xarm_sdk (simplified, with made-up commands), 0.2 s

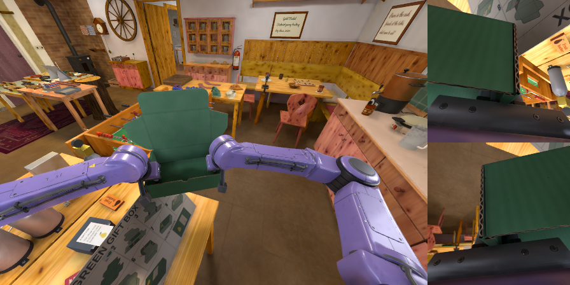R 516 -105 326, 51 0 -86, 0 100 0, 13. L 515 145 321, 48 0 -88, 0 100 0, 13. Base. Camera 138 -17 766, 76 -15 -63, -19 -98 0
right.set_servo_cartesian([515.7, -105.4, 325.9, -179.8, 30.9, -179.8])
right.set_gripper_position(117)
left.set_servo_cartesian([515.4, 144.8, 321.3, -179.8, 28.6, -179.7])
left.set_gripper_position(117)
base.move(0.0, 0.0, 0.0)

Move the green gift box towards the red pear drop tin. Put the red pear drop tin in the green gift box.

right.set_servo_cartesian([512.5, -105.4, 327.3, -180.4, 29.8, -179.8])
right.set_gripper_position(1)
left.set_servo_cartesian([513.8, 145.0, 322.5, -180.1, 30.1, -179.7])
left.set_gripper_position(0)
base.move(14.7, 0.0, 0.0)
